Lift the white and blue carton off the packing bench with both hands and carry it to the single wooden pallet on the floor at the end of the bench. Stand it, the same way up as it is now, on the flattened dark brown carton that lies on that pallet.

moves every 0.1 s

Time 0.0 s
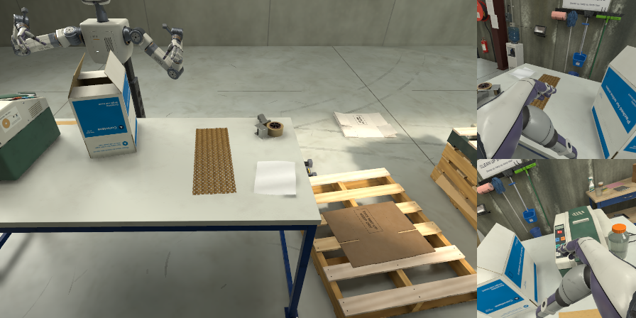C537 R212627690577558474470496405096t515488623i521606624m504606625r487607622l472604602e134653771 L393653717454566441437522574096t515512623i521394624m504394625r487393622l472396602e385703794

hold
Lt507496501i500497499m500499500
Lt537474501i501491496m500491499r500496499
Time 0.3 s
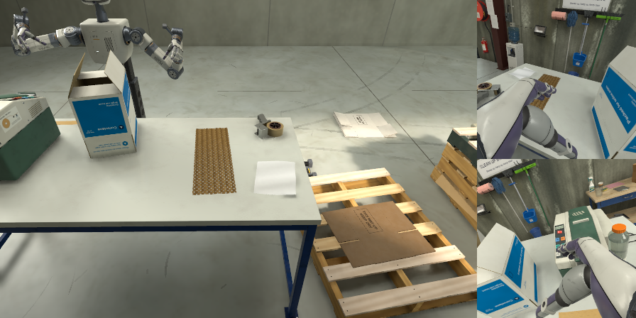C537 R212627690577558473470496405096t515488623i521606624m504606625r487607622l472604602e134653771 L393653717454566441437522574096t517511623i521394624m504394625r487393622l472396602e385703794

Lt558443487i503475486m500478495r499487495l497496497
Lt549419467i505470479m500461483r497472485l494491493
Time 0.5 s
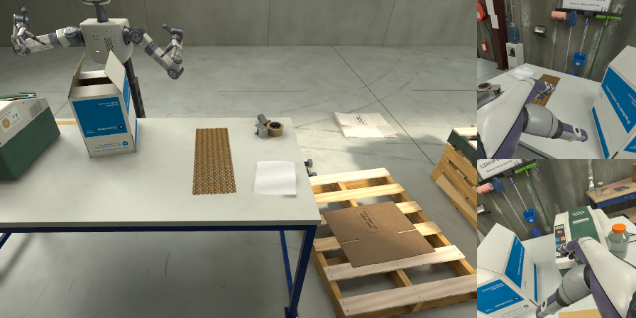C537 R212627690577558473470496405096t515488623i521606624m504606625r487607622l472604602e134653771 L393653717454566441437522574089t553488623i522385620m504383624r487388620l471395602e385703794

Lt509413453i504473478m500465479r496470480l490484486
Lt485440464r496479484l491484485
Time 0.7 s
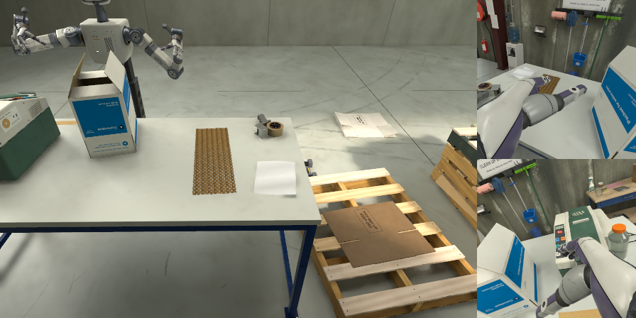C537 R212627690577558473470496405096t515488623i521606624m504606625r487607622l472604602e134653771 L393653717454566441437522574054t579429595i525365607m504355611r485366608l467389597e385703794

Lt480469481m501491491r498490491l494489489
Lt487488492i501495494r499495495l497495494
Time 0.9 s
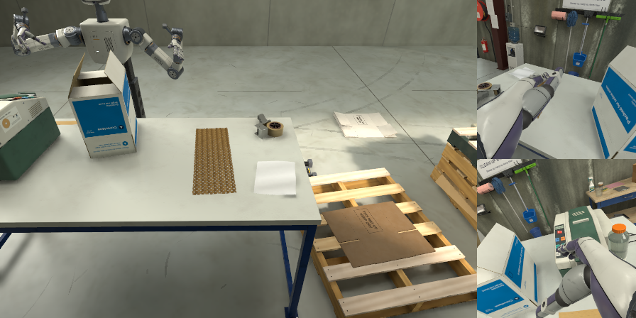C537 R212627690577558473470496405096t515488623i521606624m504606625r487607622l472604602e134653771 L393653717454566441437522574032t563401577i526361602m504348603r483357600l461380589e385703794

Lt493495497i501495494l499497496
Rt507504501i500503499m500501500 Li501496496l499498497
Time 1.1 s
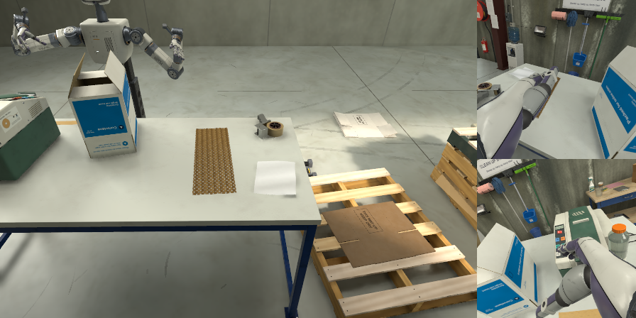C537 R212627690577558473470496405096t515488623i521606624m504606625r487607622l472604602e134653771 L393653717454566441437522574029t557397574i526360601m505346602r483355598l461379587e385703794

Rt537527501i501509496m500509499r500504499
Rt558557487i503525486m500522495r499513495l497504497 Li500497496
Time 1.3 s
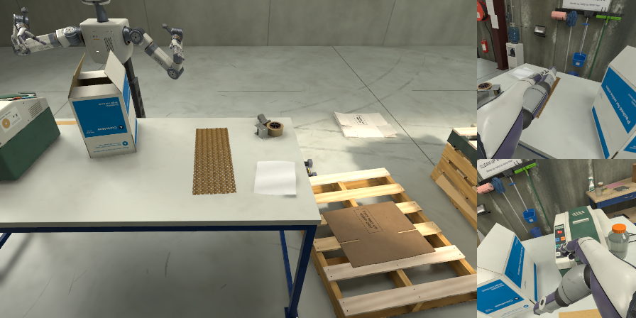C537 R212627690577558473470496405096t528495625i521609623m504609625r487608621l472604602e134653771 L393653717454566441437522574029t555396574i527357598m505346602r482355597l461379587e385703794

Rt549581467i505530479m500538483r497528485l494509493 Li500498497
Rt509586453i504527478m500535479r496531480l490516486 Li500500499
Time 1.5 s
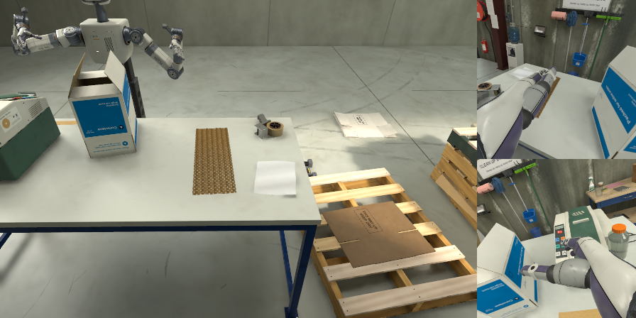C537 R212627690577558474470496405073t574541612i524627613m504631619r486622616l470607601e134653771 L393653717454566441437522574030t555396574i527356596m505346602r482355597l460379587e385703794

Rt485560464r496521484l491516485
Rt481531481m501509491r498511489l494511489
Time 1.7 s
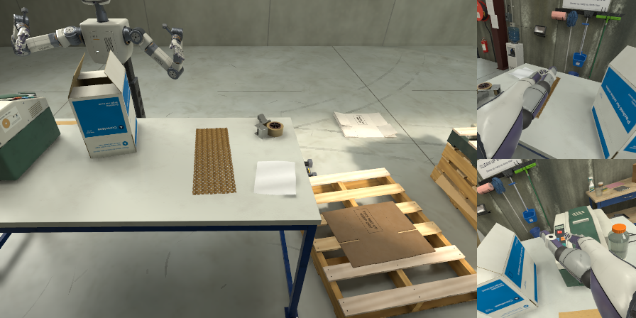C537 R212627690577558474470496405038t569592582i526638603m504650605r483641602l463617592e134653771 L393653717454566441437522574030t555396574i527357596m505346602r482355597l460379587e385703794

Rt492511491i501505494r499504495l497505494
Rt493505497i501505494l498503496
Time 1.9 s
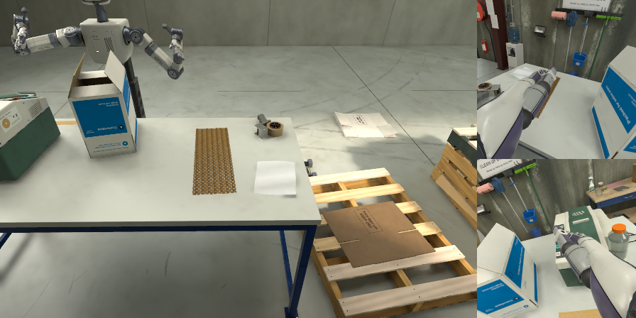C537 R212627690577558473470496405030t561601575i526640602m504653602r483644598l461621587e134653771 L393653717454566441437522574030t555396574i527357596m505346602r482355597l460379587e385703794

R505497497501500499500t495503499i501504496l499502497 L497502497500500502500
R514493493503500497500 L493505492501500504500
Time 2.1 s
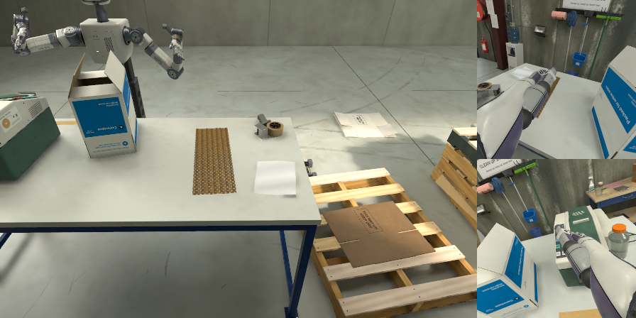C537 R213627690578557474470497405029t557604574i526642599m505653602r483645597l460622587e134653769 L393653716453565441437522574030t555396574i527357596m505346602r482355597l460379587e385703794

R525491488504500495500i500503496 L489509485502500507500
R534491484505500493500i500502497 L485512480502500510500
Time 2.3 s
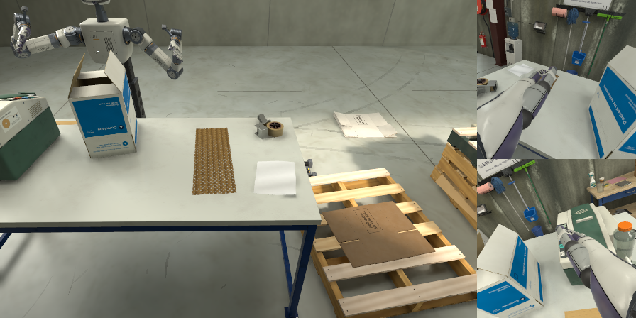C537 R218625688580555476470501405029t556604574i527643597m505653602r482645597l460621587e138654761 L390655713450564442436518575030t555396574i527357596m505346602r482355597l460379587e384703793

R541495480506501492500t501500500i500500499 L480514477503500512500
R545500479507501491500 L477514476503499512500
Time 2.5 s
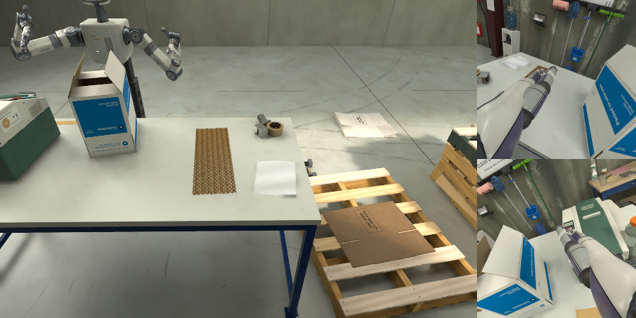C537 R227623684583551478470507405030t556604574i527644596m505653602r482645597l460621587e144655752 L386658708444560443435510575030t555396574i527357596m505346602r482355597l460379587e382705791

R546505478507501491500t499500500 L474513476503499513500
R545511478506501491500t497501500 L472512476503500513500
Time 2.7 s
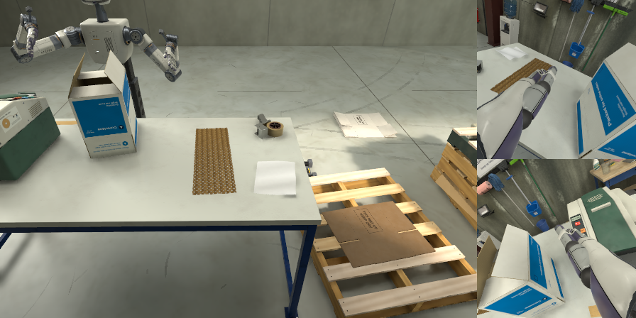C537 R237624679586547480470514406030t557603574i527643596m505653602r482645597l460621587e151656743 L380660703439556444434502575030t555396574i527357596m505346602r482355597l460379587e380706789

R544517479506500491500t496501500 L471511477503500513500
R542522480506500492500t499500500 L471511478503499513500
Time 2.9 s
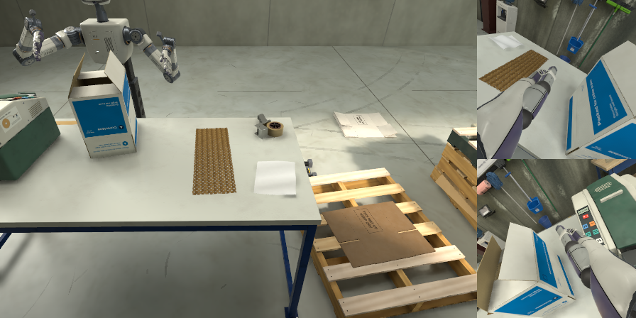C537 R247627674589542482471521406029t554604574i527643596m505653602r482645597l460621587e157658737 L374663698434551446434494575030t555396574i527357596m505346602r482355597l460378587e378707786

R541525481506501492500 L469509479503499513500
R539529483506501492500 L468508479503499512500
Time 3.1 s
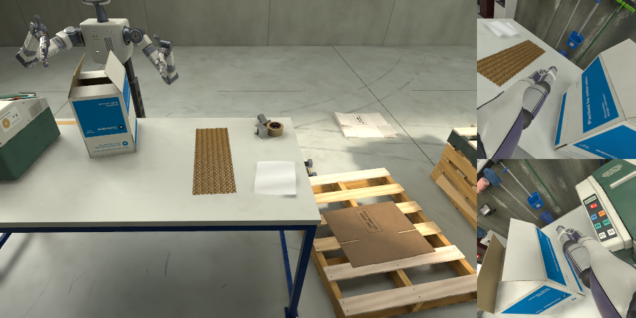C537 R256632670591538484473527408029t555604574i527643596m505653602r482645597l460621587e164662733 L367665693429546446434485574030t555396574i527357596m505346602r482355597l460378587e375709783

R536534484506501491500 L468507480503499512500
R533537486506501491500 L467506481503498512500
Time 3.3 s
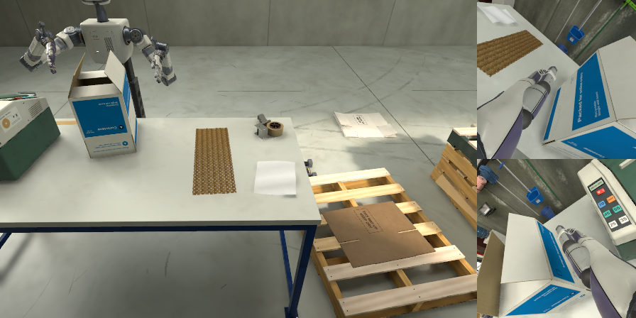C537 R265640667593532485474533409030t555604574i527643596m505653602r482645597l460621587e169667731 L359666689426540447436478573030t555396574i527357596m505346602r482355597l460378587e372711779

R529540488506501492500 L468505482503498512500
R526544489507501492500 L467504483503498513500
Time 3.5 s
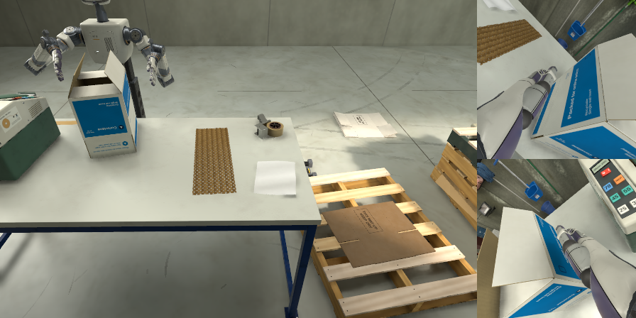C537 R271648664595527486476538411030t555604574i527643596m505653602r482645597l460621587e174672730 L352667685423535446437470571030t555396574i527357596m505346602r482355597l460378587e368712776

R522543491505501493500 L471503485503497512500
R517541492503500496500 L476501487502496511500
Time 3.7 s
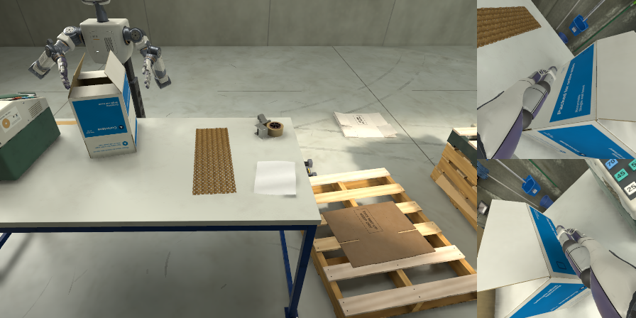C537 R276657662596523487478544413030t555604574i527643596m505653602r482645597l460621587e177679731 L346668681421528445439462569030t555396574i527357596m505346602r482355597l460378587e363713773

R512531491502500498500 L483499491502497509500
R509519489 L489499494501497506500
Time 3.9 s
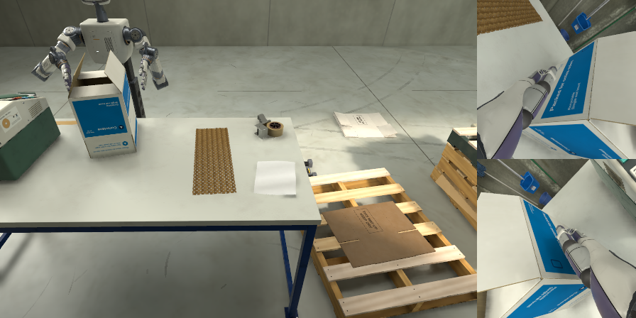C537 R279665660597521487479545413030t555604574i527643596m505653602r482645597l460621587e179682732 L342667679421523444440457567030t555396574i527357596m505346602r482355597l460378587e359714770

R506509491 L495500496501498504500
hold
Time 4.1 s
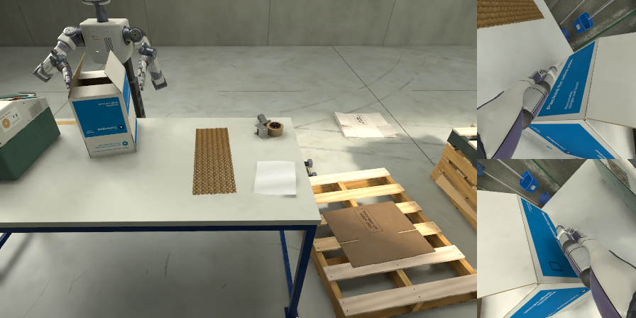C537 R281667658597521487479546413030t555604574i527643596m505653602r482645597l460622587e181683732 L340667678421521442440455566030t555396574i527357596m505346602r482355597l460378587e358715769

hold
R500499500
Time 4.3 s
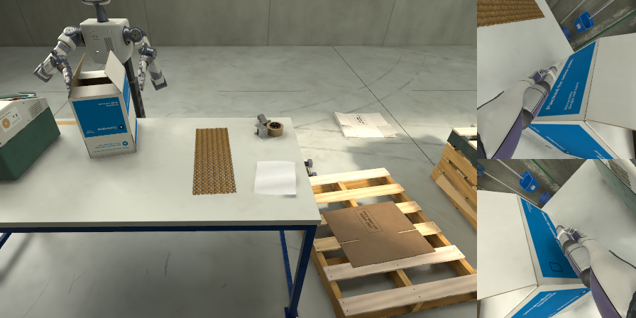C537 R281667658597521487479545414030t555604574i527643596m505653602r482645597l460622587e181683732 L340667678421521443440454566030t555396574i527357596m505346602r482355597l460378587e358715769

hold
R503501495 L499501493
R506503488 L498504482
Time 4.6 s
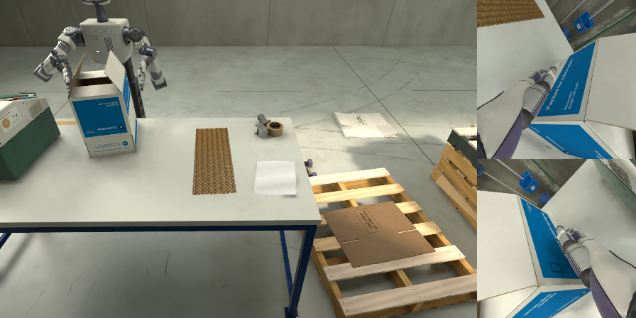C537 R281667657597521487479545414030t555604574i527643596m505653602r482645597l460622587e182683731 L340667677421521442440454566030t555396574i527357596m505346602r482355597l460378587e358714769

R511506480e517501493 L496506470
R515508475 L494507461
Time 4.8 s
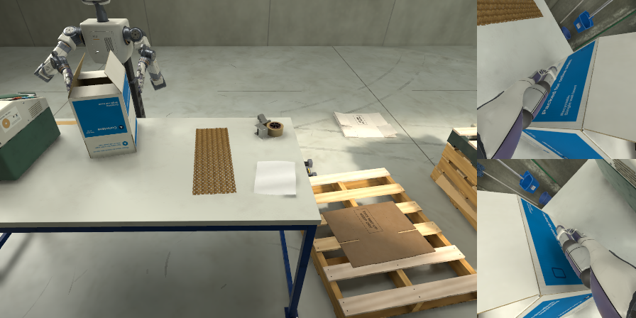C537 R283668653597521487479545413030t555604574i527643596m505653602r482645597l460622587e185682730 L339668671421521443440454566030t555396574i527357596m505346602r482355597l460378586e357713765

R518507475 L490508460
R520506479 L487507463
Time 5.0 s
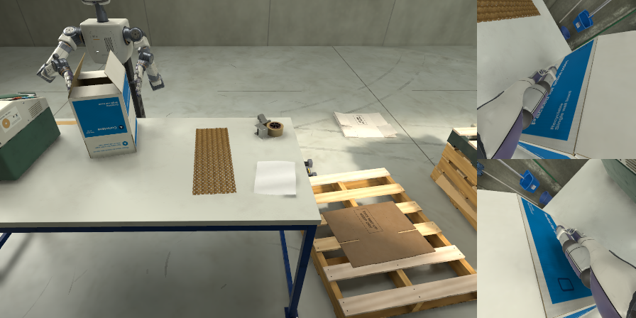C537 R287670647597521488479546413030t555604574i527643596m505653602r482645597l460622587e190682728 L338670662421521443440454566030t555396574i527357596m505346602r482355597l460378586e355712761

R520505486 L485505472
R517503494 L485502482
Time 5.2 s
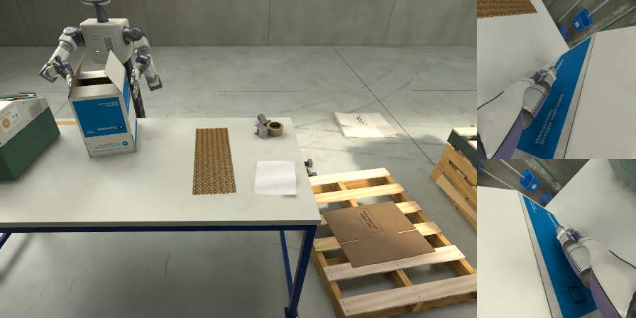C537 R292671644597521488479546413030t555604574i527643596m505653602r482645597l460622587e195681726 L334671655421521443440454566030t555396574i527357596m505346602r482355597l460378586e352710757

R515501499 L485501490
R513500502 L487500495
